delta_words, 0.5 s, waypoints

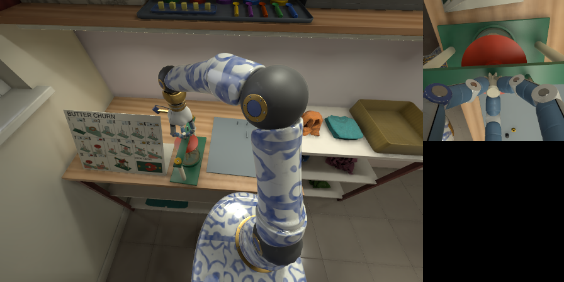R -115 525 415, 1 100 -1, 67 0 74, 12, tips 0 -14 146, 12 6 146, -12 7 146. Base. Camera 737, 0 81 58, 100 0 0

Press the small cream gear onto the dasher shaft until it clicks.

R down 14 tipaway 0 open 4t500524485i472484478m528483477 B500500500
